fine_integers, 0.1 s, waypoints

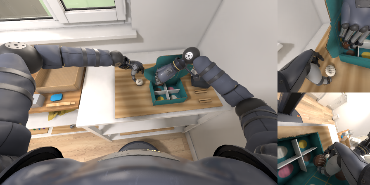R 514 -134 111, 37 13 -92, -55 83 -10, 25, tips 14 18 125, 15 72 126, 6 43 68, -10 41 61, -21 41 55. L 565 -4 97, -12 -16 -98, -78 63 0, 41, tips 15 -8 125, 15 -85 125, 6 -44 74, -10 -41 66, -21 -39 59. Base. Camera 119 0 639, 51 -1 -86, -1 -100 0
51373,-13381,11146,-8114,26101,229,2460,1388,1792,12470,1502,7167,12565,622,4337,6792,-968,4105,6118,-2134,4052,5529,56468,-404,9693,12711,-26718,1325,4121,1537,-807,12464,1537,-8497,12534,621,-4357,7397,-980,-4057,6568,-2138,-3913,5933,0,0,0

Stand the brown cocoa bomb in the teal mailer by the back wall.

51338,-13441,10640,-7927,26151,178,957,1400,2332,12419,1520,6616,12492,619,4337,6782,-974,4118,6091,-2127,4002,5576,56398,-411,9724,12713,-26722,1325,4065,1486,-812,12464,1540,-8503,12532,619,-4356,7385,-985,-4050,6488,-2134,-3920,5875,30,-1,1
